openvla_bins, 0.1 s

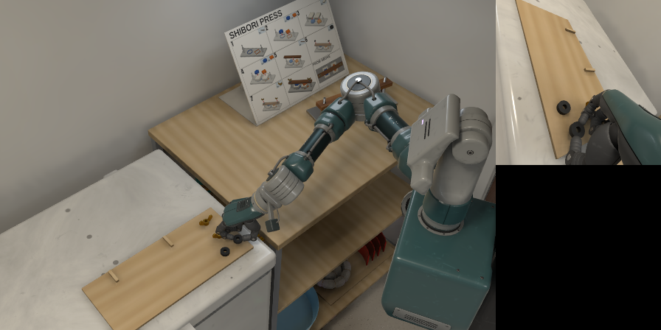R -25 189 1460, -1 71 70, -100 -7 6, 9, tips 18 30 106, 18 63 108, 6 44 65, -10 40 58, -21 41 53. Base. Camera 1179, 0 -71 -70

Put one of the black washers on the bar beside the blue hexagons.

133 109 129 131 130 138 15 128 126 128 128 130 128 128 129 128 128 128 128 128 128 128 128 128 128
